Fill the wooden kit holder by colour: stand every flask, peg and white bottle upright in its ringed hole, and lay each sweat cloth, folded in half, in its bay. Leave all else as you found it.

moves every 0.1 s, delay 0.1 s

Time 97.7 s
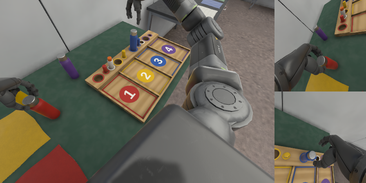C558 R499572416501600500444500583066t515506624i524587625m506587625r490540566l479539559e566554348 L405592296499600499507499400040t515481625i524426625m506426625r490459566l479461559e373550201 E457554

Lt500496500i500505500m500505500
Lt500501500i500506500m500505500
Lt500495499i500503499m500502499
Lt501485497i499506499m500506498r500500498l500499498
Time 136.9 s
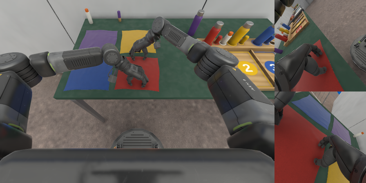C562 R502626377500600500400500508050t515515624i524579625m506580625r490540566l478539560e564571312 L498626328500600500400500508049t515485624i524421625m507421625r490459566l479461560e402568305 E500557

R501499499
R501500499 L500500499
hold
R500500499
Rm500499500 L501500499
hold
Rm501499501
hold
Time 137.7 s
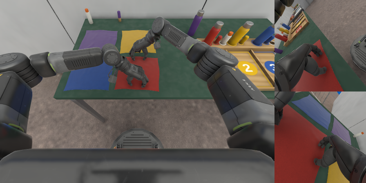C562 R502626377500600500400500508050t515514624i524579625m506579625r490540566l478539560e564571312 L498626328500600500400500508050t515486624i523421625m507421625r490459566l479461560e402568305 E500557

Rt500503500i500498500m500498500 Lt500497500i500503500m500502500
Rt500509500i500492500m500493500 Lt500491500i500508500m500508500
Rt500501500i500499500m500498500 L500500499t500498500i500502500m500502500
Rt500511499i500495500m500494499r500500498l501500498 Lt500488498i500506499m500504499r500500498l500500499
R501501499t501521495i499491498m500488497r500500497l501500497 Lt501478495i499511498m499508497r500500497l500500497
Rt502528492i499486497m499484496 Lt502472492i499515497m499513496l501500497
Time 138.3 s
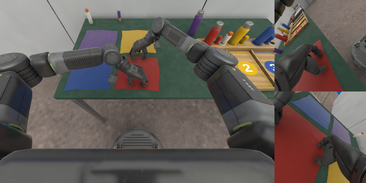C562 R501626377500600500400500508042t515519624i524575625m506577625r490540566l478539560e564571312 L498626328501600500400501508041t515480624i524424625m507425625r490459566l479461560e402568305 E500557

Rt502523493i499485497m499486497r500500497l501500497 Lt502478493i499513497m500512497r500500497
Rt501514496i499488498m500491498r500500497 Lt501487496i499510498m500509499r500500497l501499498
Rt498481507i501505503m501506504r500500502l500500502 Lt498519507i501494503m501495504r500500503l500500503
Ri501510504m501509504r500501503 Lr500500502l500500502
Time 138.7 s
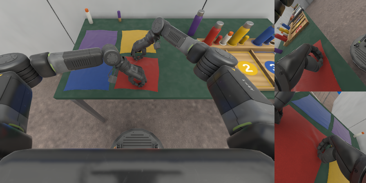C562 R502626377500600500400500508000t517548617i523560623m506560621r490540562l479539556e564571312 L498626328500600500400500508000t517452616i522440622m506439621r490460562l479460556e402568305 E500557

Ri502512503 Lr500500503l500501503
Ri502511502r500500502l500500502 Li501495501r500500502
R500499499t500495500i502510501 Lt500503500i501496500
Rt500496500i501508501m500502500 Lt500503500i501496501r500500501
